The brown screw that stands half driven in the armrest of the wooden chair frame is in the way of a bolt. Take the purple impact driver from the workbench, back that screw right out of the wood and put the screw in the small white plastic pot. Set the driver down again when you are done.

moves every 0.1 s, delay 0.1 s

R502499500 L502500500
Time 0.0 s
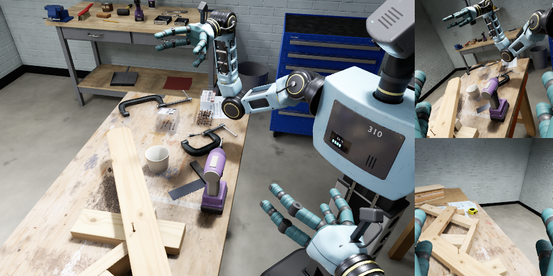C538 R479579456442507419419490557111t519434631i519566631m481566631r481434631e527649500 L541602343472507596591535524112t519566631i519434631m481434631r481566631e615643310

L501500501
L496499506500499500500
L488498514501496499500e499496498
L479499524501493498500e501493496
L470501533502490497500e503491494
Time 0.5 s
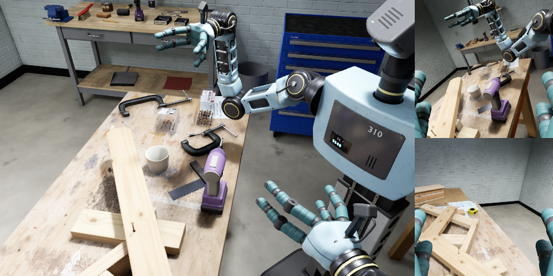C538 R479579455442507419419490557111t519434631i519566631m481566631r481434631e527649500 L537602347469507595590534527112t519566631i519434631m481434631r481566631e615642310

L464505542503488497500e503489494
L460512548504485496500e504488493
L459521551505482496500e506487492
L461531550506479495500e508486491
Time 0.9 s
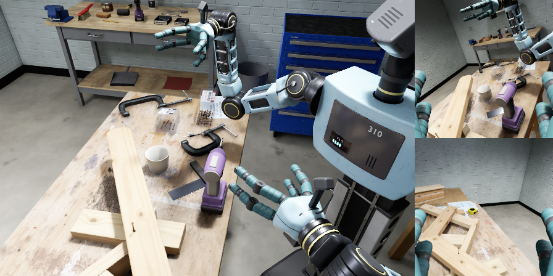C538 R479579456442507419419490557111t519434631i519566631m481566631r481434631e527649500 L526604359458505590587529539112t519566631i519434631m481434631r481566631e615639308

L467540545507477495500e509485491
L475548537508476495500e511485491
L484555527509474495500e513486491
L494558515509473495500e514486491
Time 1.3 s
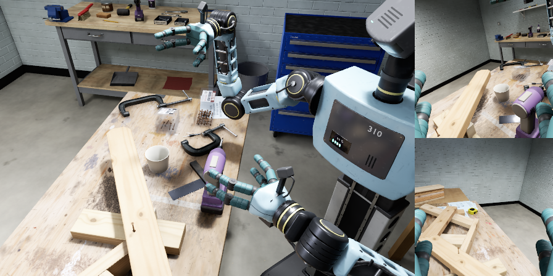C538 R479579456442507419419490557111t519434631i519566631m481566631r481434631e527649500 L513619375434501575574519564112t519566631i519434631m481434631r481566631e619634305

L503559504509473494500e514487492
L511555494509474495500e515487492
L516550487508475495500
L519542483507477496500e512489494
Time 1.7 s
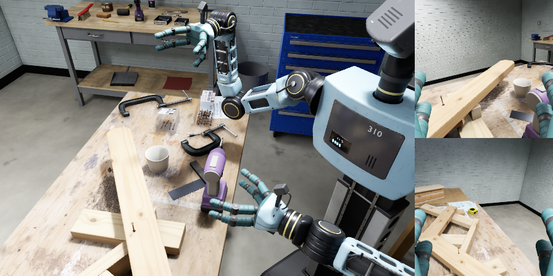C538 R479579456442507419419490557111t519434631i519566631m481566631r481434631e527649500 L513636375417499555555509583112t519566631i519434631m481434631r481566631e623631303

L520534482506480496500e510492496
L517526484504485497500e507493497
L513516488503490498500e505495498
L507509493
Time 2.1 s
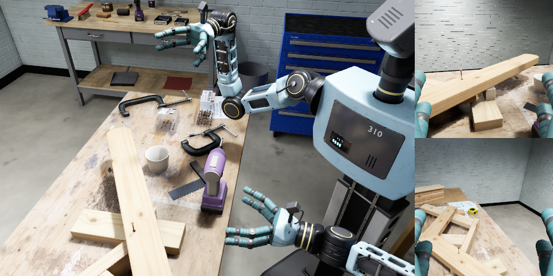C538 R479579456442507419419490557111t519434631i519566631m481566631r481434631e527649500 L519648369406499535535501594112t519566631i519434631m481434631r481566631e627628301

L504503497500497499500
hold
hold
L501499500500500500500
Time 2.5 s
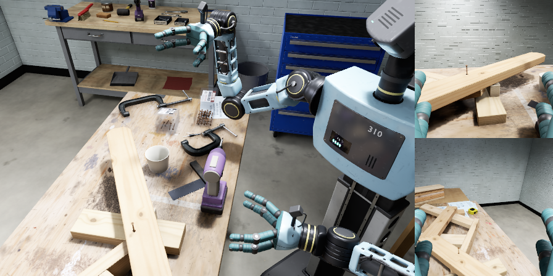C538 R479579456442507419419490557111t519434631i519566631m481566631r481434631e527649500 L520649368405500532532500595112t519566631i519434631m481434631r481566631e627627301

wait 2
R503497497499499501500
R506493492496496501500e500500500
R512487484493492501500e500500501
R518480477488487501500e500499502
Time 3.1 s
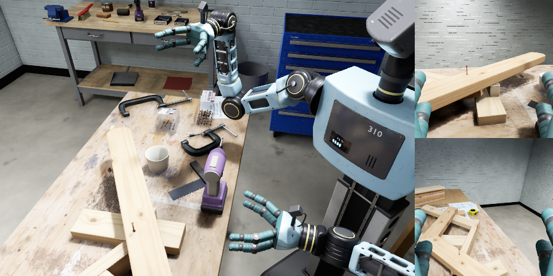C538 R480577454444505417417491556111t519434631i519566631m481566631r481434631e527649500 L520648368405500533533500595112t519566631i519434631m481434631r481566631e627627301

R524474471484482501500e500499501
R531467468479478499500e500499501
R537462468474473496500e501499501
R543456471470469492500e500499501
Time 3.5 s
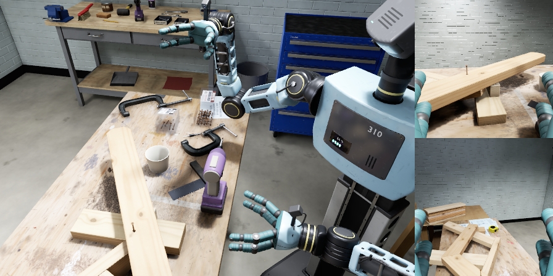C538 R488568444461489409408500539111t519434631i519566631m481566631r481434631e527648501 L520648368405500533533500595112t519566631i519434631m481434631r481566631e627627301

R544452476465465486500e500499501
R542448485462462479500e500499501
R532447495459459471500e500499501
R517448506457457462500e500499501
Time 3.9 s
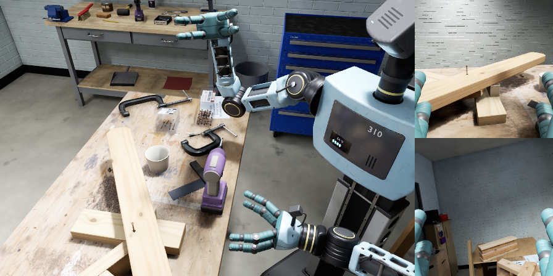C538 R502552437493457410403523497111t519434631i519566631m481566631r481434631e527647502 L520648368405500533533500595112t519566631i519434631m481434631r481566631e627627301

R495453513456456451500e500499500
R471463516457452438500e499498500
R446479512459447425500
R428500502462442416500
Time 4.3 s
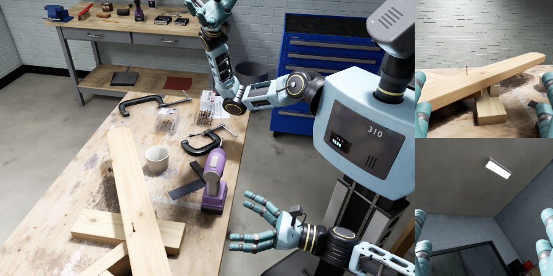C538 R500536441496420440445552435111t519434631i519566631m481566631r481434631e527646503 L520648368405500533533500595112t519566631i519434631m481434631r481566631e627627301

R427516489464435413500
R435528478463430413500
R446538467461429413500e490487497
R456550458460433412500e491485500
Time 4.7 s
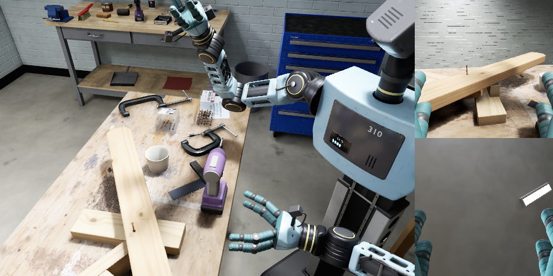C538 R476540439454423455551518416111t519434631i519566631m481566631r481434631e524643502 L520648368405500533533500595112t519566631i519434631m481434631r481566631e627627301

R467562451460441410500e491482501
R479573449462450407500e492482502
R492581450466460406500e492481502
R507587454471470405500e493481503
